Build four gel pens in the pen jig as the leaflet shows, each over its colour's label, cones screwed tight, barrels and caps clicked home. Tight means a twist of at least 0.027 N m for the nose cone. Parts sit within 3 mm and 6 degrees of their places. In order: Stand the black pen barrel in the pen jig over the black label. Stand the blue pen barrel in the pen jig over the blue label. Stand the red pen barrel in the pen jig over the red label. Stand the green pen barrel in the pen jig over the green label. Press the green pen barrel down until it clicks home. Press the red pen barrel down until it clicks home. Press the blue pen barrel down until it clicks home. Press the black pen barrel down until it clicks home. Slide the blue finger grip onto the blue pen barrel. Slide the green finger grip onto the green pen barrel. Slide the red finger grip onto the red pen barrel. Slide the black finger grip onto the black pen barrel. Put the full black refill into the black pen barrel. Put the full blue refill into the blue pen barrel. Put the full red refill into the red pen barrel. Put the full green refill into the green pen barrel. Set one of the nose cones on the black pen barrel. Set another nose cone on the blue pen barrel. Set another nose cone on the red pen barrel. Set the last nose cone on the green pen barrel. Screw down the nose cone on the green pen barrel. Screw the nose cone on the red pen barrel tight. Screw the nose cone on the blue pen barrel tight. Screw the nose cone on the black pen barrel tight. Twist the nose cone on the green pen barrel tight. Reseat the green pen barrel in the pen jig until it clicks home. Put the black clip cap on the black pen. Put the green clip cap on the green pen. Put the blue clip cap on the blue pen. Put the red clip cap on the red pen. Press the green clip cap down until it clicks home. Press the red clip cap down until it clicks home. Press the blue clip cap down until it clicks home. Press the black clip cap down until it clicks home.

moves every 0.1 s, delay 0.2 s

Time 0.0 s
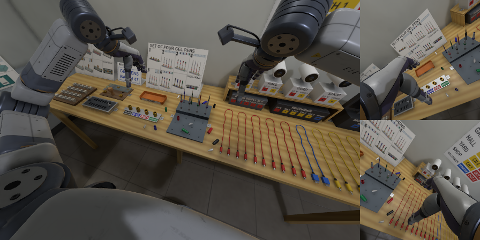C549 R550566335500600500533500595096t515488623i521606624m504606625r487607622l472604602e614538273 L456569362500600500467500405096t515512623i521394624m504394625r487393622l472396602e386567309 E519549

hold
R500498500 L500498500
R500492500e500492500 L500492500e500492500
R500484500e500483500 L500484500e500483500
R500476500e500477500 L500477500e500477500
R500472499e499475500 L500472499e502476502
R500473500e499475500 L500473500e502477502
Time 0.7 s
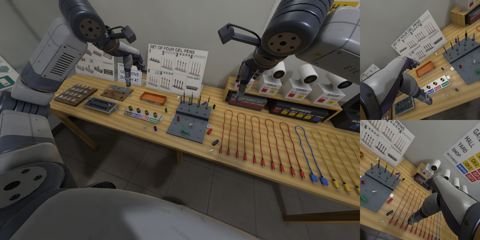C549 R550565335500600500532500595096t515488623i521606624m504606625r487607622l472604602e614536273 L456569362500600500467500405096t515512623i521394624m504394625r487393622l472396602e386566309 E519549

R500475500e500476500 L500475500e501477501
R500477500e500477500 L500477500e500477500
R500478500e500478500 L500478500e500477500
R500480500e500479500 L500479500e500478500
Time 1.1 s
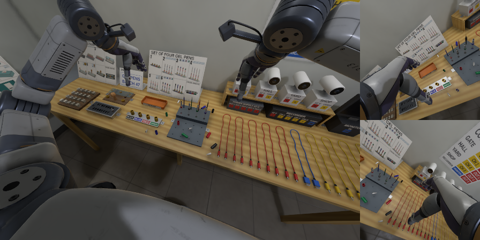C549 R550564335500600500532500595096t515488623i521606624m504606625r487607622l472604602e614536273 L456567362500600500467500405096t515512623i521394624m504394625r487393622l472396602e386565310 E519549

R500480500e500479500 L500480500e500479500
R500481500e500480500 L500481500e499480499
R500486500e501483500 L500486500e497481497
hold
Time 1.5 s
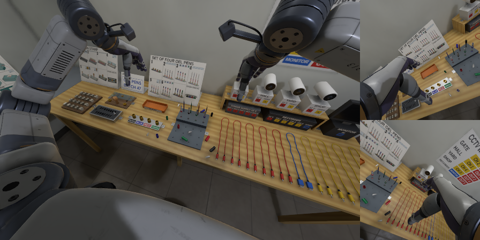C549 R550564335500600500533500595096t515488623i521606624m504606625r487607622l472604602e614537273 L456567362500600500467500405096t515512623i521394624m504394625r487393622l472396602e386566310 E519549

hold
hold
hold
hold
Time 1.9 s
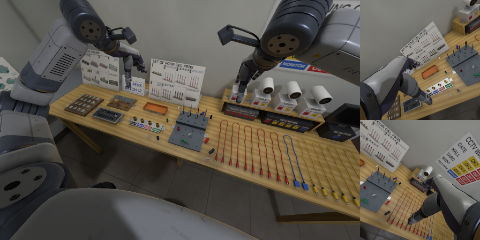C549 R550566335500600500533500595096t515488623i521606624m504606625r487607622l472604602e614538273 L456569362500600500467500405096t515512623i521394624m504394625r487393622l472396602e385567309 E519549

hold
B500503500
B500510500
B500521500
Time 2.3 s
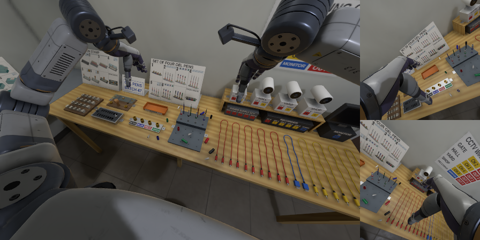C549 R551565335500600500533500595096t515488623i521606624m504606625r487607622l472604602e614537273 L456569362500600500467500405096t515512623i521394624m504394625r487393622l472396602e385567309 E519549

B500532500
B500542500
B501550499
B501557499
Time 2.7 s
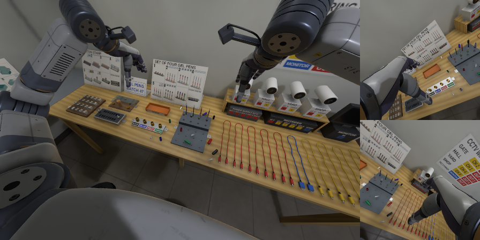C549 R550565335500600500532500595096t515488623i521606624m504606625r487607622l472604602e613537273 L456568362499600500467500405096t515512623i521394624m504394625r487393622l472396602e384567310 E519549

B500563499
B500567500
B501571500
B500571500
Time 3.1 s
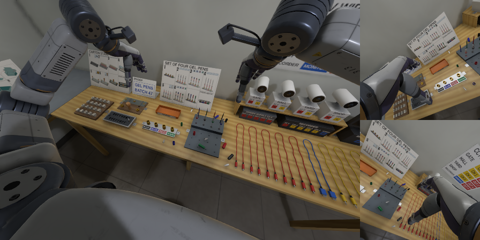C549 R550565335500600500532500595096t515488623i521606624m504606625r487607622l472604602e613537273 L456569362500600500467500405096t515512623i521394624m504394625r487393622l472396602e385566309 E519549

B500570499
B501567499
B500563499
B500558500
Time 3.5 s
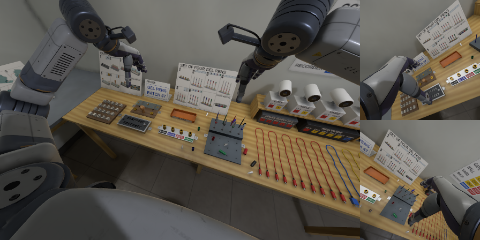C549 R551565335500600500532500595096t515488623i521606624m504606625r487607622l472604602e614537273 L456569362500600500467500405096t515512623i521394624m504394625r487393622l472396602e386566309 E519549

B500551500
B500542500
B500533500
B500524500
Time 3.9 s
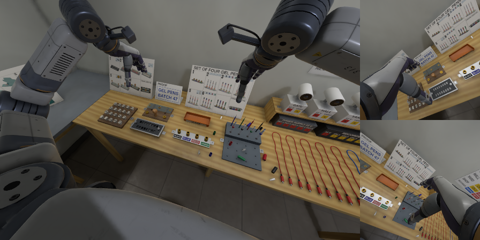C550 R551565335500600500533500595096t515488623i521606624m504606625r487607622l472604602e613537273 L456569362500600500467500405096t515512623i521394624m504394625r487393622l472396602e385566310 E519549

B500513500
hold
hold
hold
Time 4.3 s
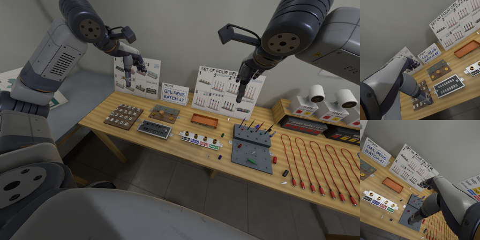C549 R551565335500600500533500595096t515488623i521606624m504606625r487607622l472604602e615537273 L456569362500600500467500405096t515512623i521394624m504394625r487393622l472396602e386566309 E519549

hold
hold
hold
hold
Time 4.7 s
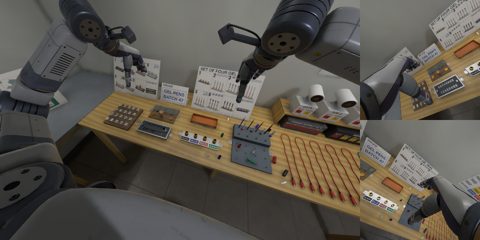C549 R550565335500600500533500595096t515488623i521606624m504606625r487607622l472604602e614537273 L456569362500600500467500405096t515512623i521394624m504394625r487393622l472396602e385567309 E519549

hold
hold
hold
E498500
